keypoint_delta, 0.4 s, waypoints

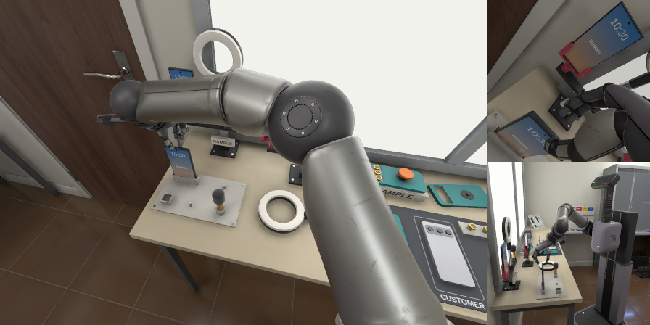R -177 385 422, -1 100 0, 23 0 97, 30, tips 13 18 105, 19 60 105, 5 60 105, -9 34 55. Base. Head -10 48. Camera 1360, 0 74 67, 100 0 0

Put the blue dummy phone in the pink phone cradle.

R500507500504501505501501494t500505500i500496500m500495500r500500500 B500500500 E501500
